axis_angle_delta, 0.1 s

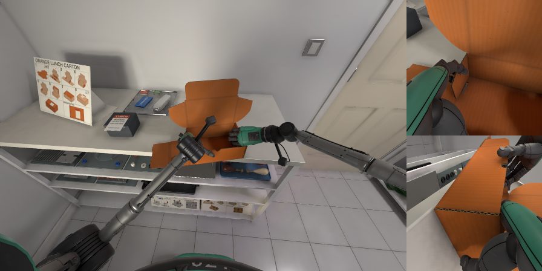R 565 -129 938, 67 19 -72, -24 97 3, 34, tips 15 23 124, 21 73 125, 3 71 125, -13 72 121, -28 74 110. L 505 43 959, 38 -41 -83, -68 -73 5, 96, tips 15 31 112, 20 -122 113, 4 -128 112, -12 -124 110, -29 -120 90. Base. Head 3 43. Camera 92 4 1426, 71 4 -70, 6 -100 0

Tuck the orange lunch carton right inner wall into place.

right position: 0.1 0.0 -0.1; rotation: 0.55 -0.82 -0.13 0.5; gripper: 3.3; thumb: 0.0 0.0 0.0; index: 0.0 -0.2 0.0; middle: 0.0 0.0 0.0; ring: 0.0 0.0 0.0; little: 0.0 0.0 0.0
left position: 0.1 -0.1 -0.6; rotation: -0.80 0.59 0.14 2.0; thumb: 0.0 0.0 -0.1; index: -1.6 -1.9 -2.0; middle: 0.7 3.6 0.8; ring: 0.0 0.0 0.1; little: 0.0 0.0 0.0
base: 0.0 0.0 0.0
